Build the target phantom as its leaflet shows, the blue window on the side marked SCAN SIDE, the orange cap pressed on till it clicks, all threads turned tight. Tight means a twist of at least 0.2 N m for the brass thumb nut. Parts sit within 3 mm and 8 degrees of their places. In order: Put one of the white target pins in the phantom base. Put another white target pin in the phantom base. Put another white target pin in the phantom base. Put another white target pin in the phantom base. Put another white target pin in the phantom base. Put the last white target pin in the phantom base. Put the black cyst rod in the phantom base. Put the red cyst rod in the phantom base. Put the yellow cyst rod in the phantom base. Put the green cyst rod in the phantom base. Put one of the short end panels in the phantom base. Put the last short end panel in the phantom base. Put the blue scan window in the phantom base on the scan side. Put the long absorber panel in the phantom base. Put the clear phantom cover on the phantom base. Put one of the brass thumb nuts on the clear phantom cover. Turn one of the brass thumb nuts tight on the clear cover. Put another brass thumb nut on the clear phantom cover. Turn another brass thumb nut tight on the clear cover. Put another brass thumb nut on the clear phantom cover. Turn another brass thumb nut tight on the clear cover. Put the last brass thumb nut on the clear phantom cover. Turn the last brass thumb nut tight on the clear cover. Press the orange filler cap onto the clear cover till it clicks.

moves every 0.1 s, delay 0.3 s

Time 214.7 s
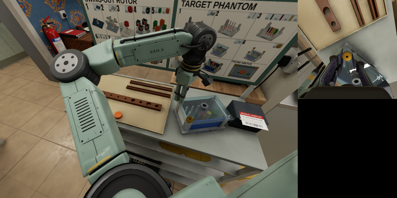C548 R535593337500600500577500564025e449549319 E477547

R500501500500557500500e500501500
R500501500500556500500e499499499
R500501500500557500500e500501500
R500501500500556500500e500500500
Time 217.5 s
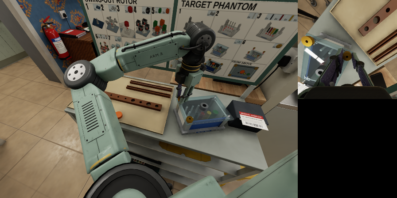C548 R535593337500600500450500587024e450558322 E477547

R500499499500445500500e498478491
R500500499500444500500e497476489
R500500500500443500500
R500499500500444500500
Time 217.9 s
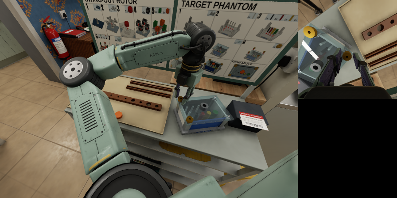C548 R535593337500600500419500558035e449551320 E477547

R500499500500445500500e498491495
R500500500500443500500e500500500
R500500500500444500500e499501500
R500500500500444500500e499500500
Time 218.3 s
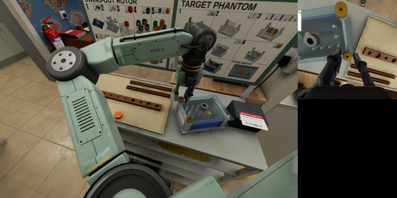C548 R535593337500600500402500480035e448544316 E477547

R500500499500445500500e499498499
R501500499500444500500e500502501
R500500500500444500500
R500500501500444500500e500501500
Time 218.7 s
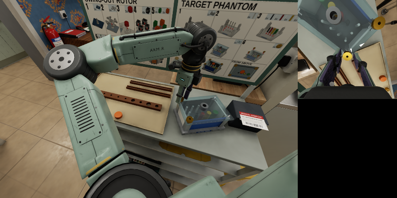C548 R535593337500600500449500414035e448544316 E477547

R500500500500444500500e500502501
R501500500500444500500e500503502
R500500500500445500500e500503502
R500500500500443500500e500501500
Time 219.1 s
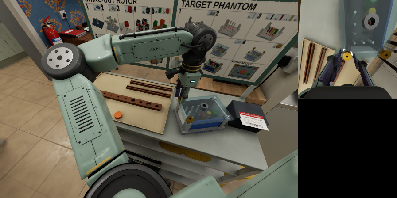C548 R535593337500600500530500404035e448544316 E477547

R500500500500444500500e501500500
R500500501500443500500e500498499
R500500501500444500500e500502501
R500500500500443500500
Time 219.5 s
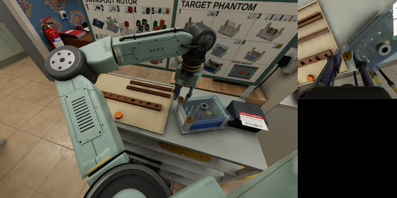C548 R535593337500600500585500447035e448544316 E477547

R500500500500444500500e500500500
R500500500500443500500e500501501
R500501500500445500500e500504502
R500500500500448500481
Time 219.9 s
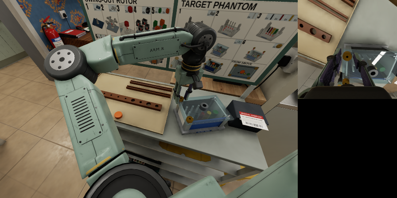C548 R535593337500600500593500538035e448543316 E477547

R500500500500466500500
R500500500500491500500
R500501500500521500500
R500501500500544500500
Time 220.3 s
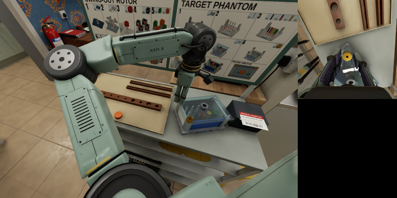C548 R536593337500600500541500591031e448542315 E477547

R500501500500554500500
R500501500500558500500e502524511
R500501500500558500500e501511505
R500501500500557500500e500505502
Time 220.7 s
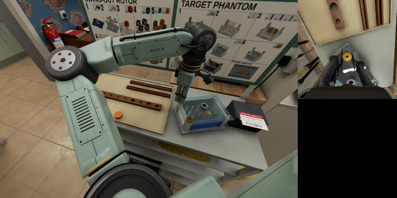C548 R535593337500600500571500570025e449549319 E477547

R500501500500556500500e500500500
R500501500500557500500e500500500
R500501500500557500500e499498499
R500501500500556500500e500501500
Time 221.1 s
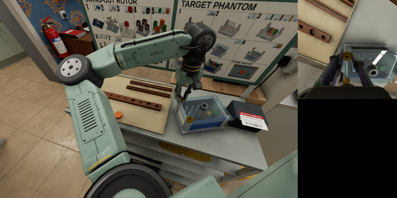C548 R536593337500600500600500504024e449552320 E477547

R500501500500556500500e501500500
R500501500500556500500e500501500
R500501500500556500500e499499499
R500501500500556500500e500500500
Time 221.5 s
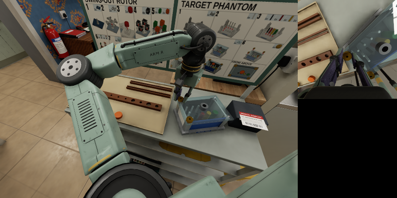C548 R535593337500600500562500422024e449552320 E477547

R500501500500557500500e500500500
R500501500500557500500e500502501
R500501500500556500500e500500500
R500501500500557500500e499501500
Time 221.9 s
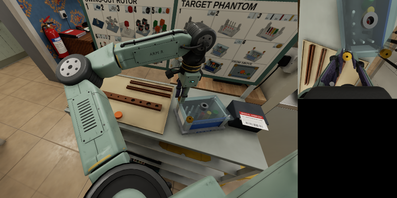C548 R535593337500600500484500401024e449552320 E477547

R500501500500556500500e500498499
R500501500500555500500e501502501
R500501500500557500500e500500500
R500501500500557500500e499501500
